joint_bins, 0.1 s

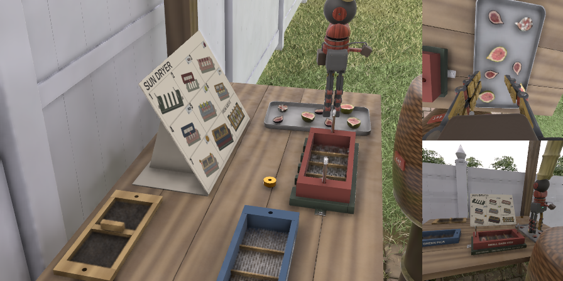R joints 32 3 41 119 -16 15 -10, 330 -212 68, -1 -8 -100, -13 -99 8, 57. Torso joints 283. Camera 737 1114 672, -4 -88 -47, -100 6 -2

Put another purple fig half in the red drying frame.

128 129 132 126 121 124 129 100 128
